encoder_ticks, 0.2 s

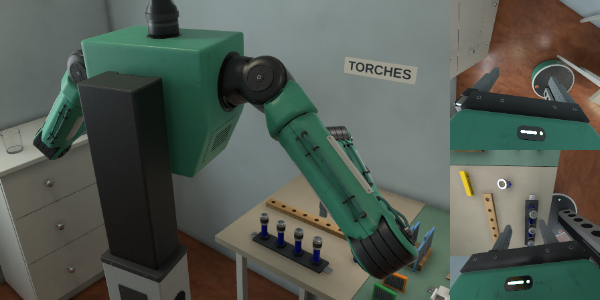R joints -34 46 9 143 43 -100 124, 255 -360 980, 1 0 -100, -100 6 -1, 60. L joints 3 44 5 110 47 -110 10, 453 479 993, 0 0 -100, 0 -100 0, 110. Torso joints 816. Base. Camera -763 -580 1661, 79 42 -44, 45 -89 -4
1660,2570,2147,3675,2537,910,3463,60,2077,2544,2108,3294,2578,795,2165,110,816,0,0,2048

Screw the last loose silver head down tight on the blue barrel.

done
